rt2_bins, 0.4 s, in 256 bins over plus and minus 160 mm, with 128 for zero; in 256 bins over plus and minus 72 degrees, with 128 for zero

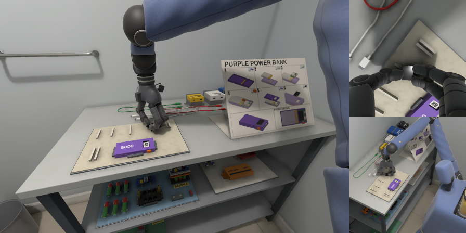R 621 -42 20, 0 -1 -100, -82 -57 1, 19, tips 0 -22 159, 15 19 160, -15 20 160. Base. Head -14 28. Camera 143 -25 313, 86 -21 -47, -24 -97 0

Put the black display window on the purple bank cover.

0 127 128 134 128 128 128 249 128 128 128 128 128 128 128 128 128 128 128 128 128 128
